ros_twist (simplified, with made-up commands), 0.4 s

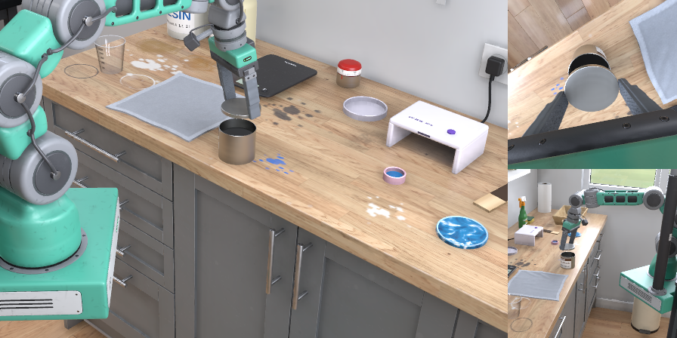R 430 360 1035, 18 9 -98, -48 88 -1, 85. Camera 313 -1114 1775, 9 85 -52, 100 -8 4

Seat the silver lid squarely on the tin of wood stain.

twist: {linear: {x: -0.014, y: -0.006, z: -0.068}, angular: {x: -0.13, y: -0.07, z: 0.00}}
gripper: {position: 0.075}
